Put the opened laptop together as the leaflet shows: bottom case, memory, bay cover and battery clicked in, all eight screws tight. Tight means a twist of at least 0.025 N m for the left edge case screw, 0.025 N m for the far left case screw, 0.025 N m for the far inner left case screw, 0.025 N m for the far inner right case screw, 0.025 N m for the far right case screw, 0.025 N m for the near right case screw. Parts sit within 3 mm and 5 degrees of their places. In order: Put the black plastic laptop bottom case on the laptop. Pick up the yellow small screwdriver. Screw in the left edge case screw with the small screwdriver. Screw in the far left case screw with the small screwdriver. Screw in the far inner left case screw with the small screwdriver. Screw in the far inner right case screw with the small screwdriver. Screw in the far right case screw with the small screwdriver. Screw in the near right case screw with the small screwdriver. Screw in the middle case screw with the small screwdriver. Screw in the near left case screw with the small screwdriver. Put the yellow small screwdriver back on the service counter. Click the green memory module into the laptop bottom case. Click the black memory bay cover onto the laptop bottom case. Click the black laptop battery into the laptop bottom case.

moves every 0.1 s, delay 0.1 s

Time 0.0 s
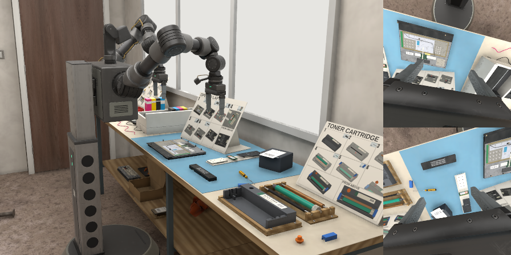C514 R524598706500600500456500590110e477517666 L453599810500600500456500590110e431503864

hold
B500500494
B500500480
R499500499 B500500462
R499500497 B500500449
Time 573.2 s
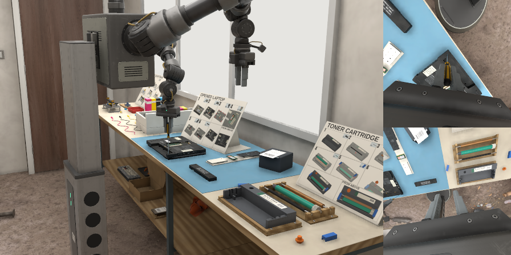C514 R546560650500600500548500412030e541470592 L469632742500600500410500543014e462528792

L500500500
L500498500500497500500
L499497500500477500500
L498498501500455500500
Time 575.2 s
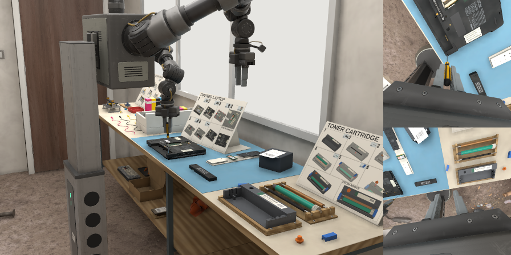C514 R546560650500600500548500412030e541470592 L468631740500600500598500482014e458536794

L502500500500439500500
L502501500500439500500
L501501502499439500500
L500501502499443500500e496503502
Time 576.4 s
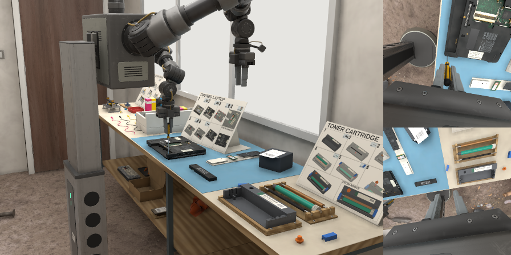C514 R546560650500600500548500412030e541470592 L469632740500600500596500528014e457538795

L498502500500562500500
L498502500500563500500e503495499
L498502500500562500500
L498502501500562500500
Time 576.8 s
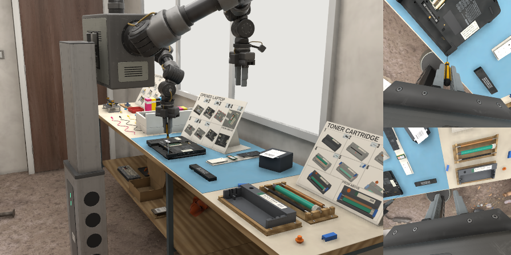C514 R546560650500600500548500412030e541470592 L468632740500600500584500445014e458536794

L499502501500562501500
L499502501500563501500e502495501
L498502502500562500500
L499502502500563500500
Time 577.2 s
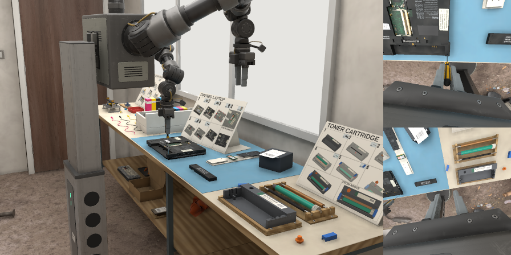C514 R546560650500600500548500412030e541470592 L468632741500600500514500401014e459534794

L499502502500562500500e502494500
L501502502500562501500
L501502502500563501500
L500502502500563500500
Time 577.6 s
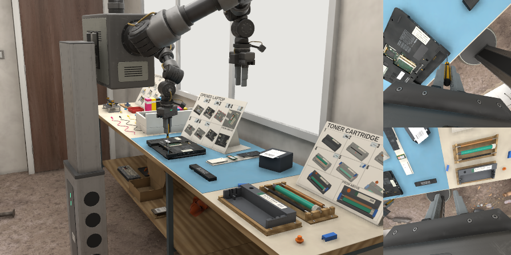C514 R546560650500600500548500412030e541470592 L468632741500600500435500424014e460532794

L501502501500563500500e504495497
L501502500501562500500
L501502500501562500500
L501502501500558500500
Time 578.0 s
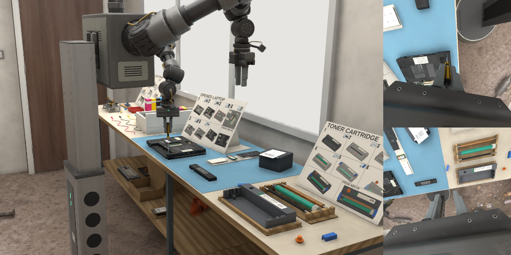C514 R546560650500600500548500412030e541470592 L468632741500600500400500500014e461530793

L500502501500539500500e503496498
L500502501500516500500
hold
hold
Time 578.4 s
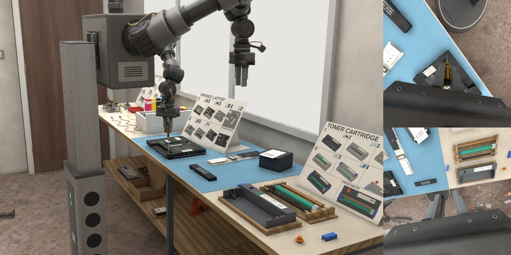C514 R546560650500600500548500412030e541470592 L468632742500600500410500543014e462528793

hold
hold
L500502500
L500501500
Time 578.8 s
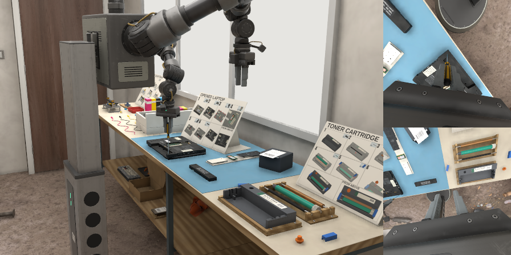C514 R546560650500600500548500412030e541470592 L469632742500600500410500543014e462528792

L500499500
L500497500500488500500
L499497500500465500500
L498499500500447500500
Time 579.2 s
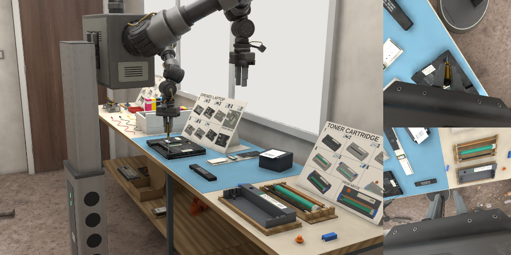C514 R546560650500600500548500412030e541470592 L469631742500600500405500532014e463528792

L498500500500440500500
L498500500500439500500e497504502
L498500499500439500500
L499500499500439500500
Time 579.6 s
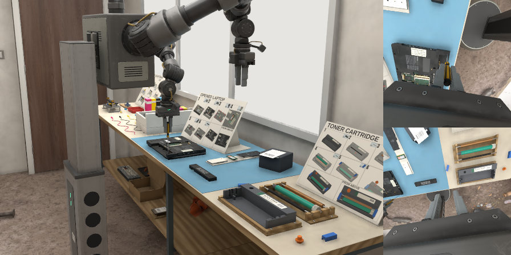C514 R546560650500600500548500412030e541470592 L468631742500600500412500452014e461530794

L499500498500439500500
L499500498500439500500e499504500
L499500498500439500500
L500500499500439500500
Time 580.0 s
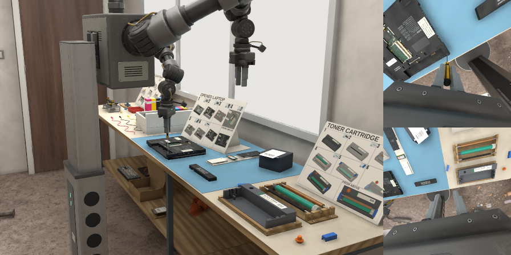C514 R546560650500600500548500412030e541470592 L467631741500600500479500402014e460532794

L500500499500439500500
L501500499500439500500e499504500
L501500499500439500500
L501500499500439500500
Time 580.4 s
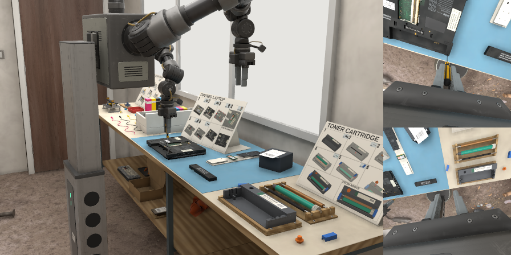C514 R546560650500600500548500412030e541470592 L468631740500600500560500420014e459534794

L501500499500439500500e499504500
L502500499500440500500
L501500499500440500500
L501500500500439500500
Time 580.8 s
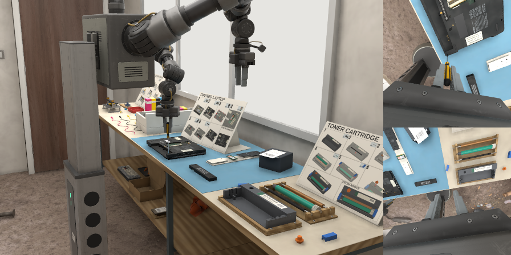C514 R546560650500600500548500412030e541470592 L468631740500600500600500493014e458536794

L501500500500439500500e498503501
L501501501500439500500
L501501501500439500500
L501502502499452500500
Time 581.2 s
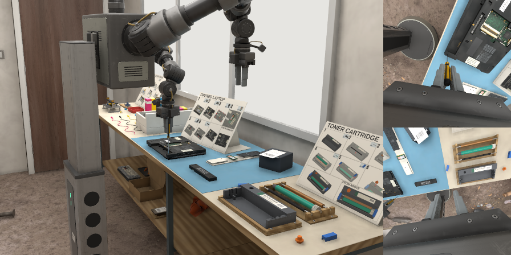C514 R546560650500600500548500412030e541470592 L469632740500600500571500570014e457538794

L500503502499474500500
L499503500500505500500e502499498
L499502498501535500500e506496498
L499502498501554500500
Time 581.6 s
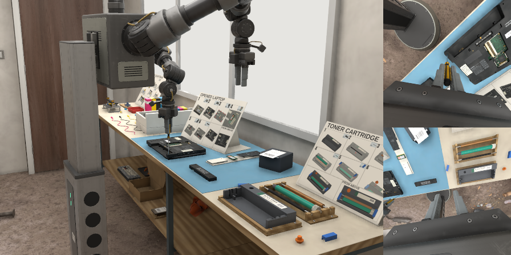C514 R546560650500600500548500412030e541470592 L469632741501600500554500584014e456539795

L500502499500561501500
L498502499500563500500e503496499
L498503499500563500500
L498503500500563500500
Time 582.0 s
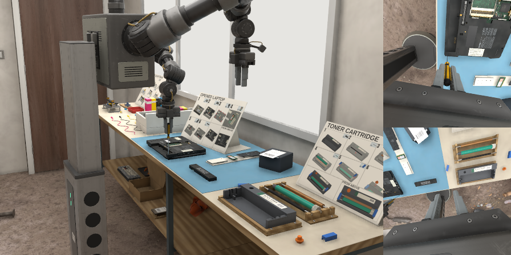C514 R546560650500600500548500412030e541470592 L468632740500600500598500518014e458537794

L498503500500563500500e502496500
L498502502499563500500
L498502501500563500500
L498502501500562500500
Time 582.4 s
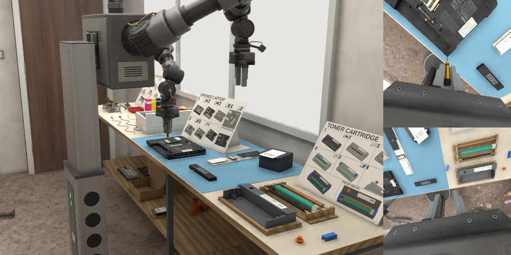C514 R546560650500600500548500412030e541470592 L468632740500600500578500437014e459535794

L499502501500563500500e503495499
L499502502500562500500
L499503502500562500500
L500503502500562500500e502495499
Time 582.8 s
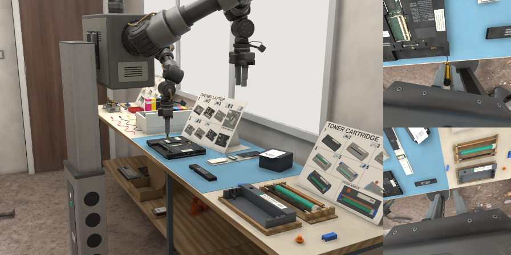C514 R546560650500600500548500412030e541470592 L467632741501600500504500400014e460533794

L501502502500563501500
L500502502500562500500
L501502501500562500500
L501502501500562500500e504495497
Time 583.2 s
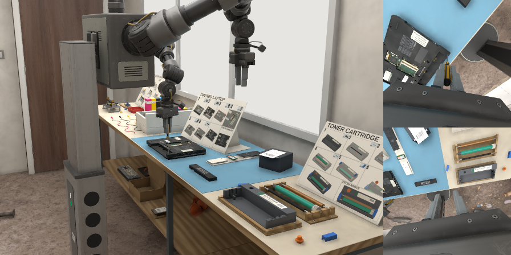C514 R546560650500600500548500412030e541470592 L468632741500600500427500432014e460531794

L501503501500563500500
L501503501500563500500e499503500
L501502500500563500500
L501502500500550500500
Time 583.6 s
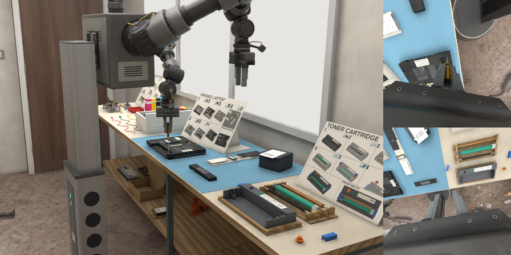C514 R546560650500600500548500412030e541470593 L468632742500600500401500511014e461529793

L500502500500527500500
hold
hold
hold
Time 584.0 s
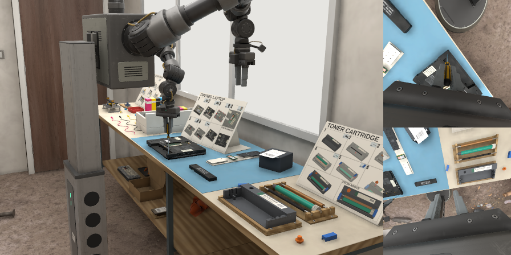C514 R546560650500600500548500412030e541470592 L469632742500600500410500543014e462529793

L500500500
L499498500500497500500
L499497500500477500500
L499498500500455500500
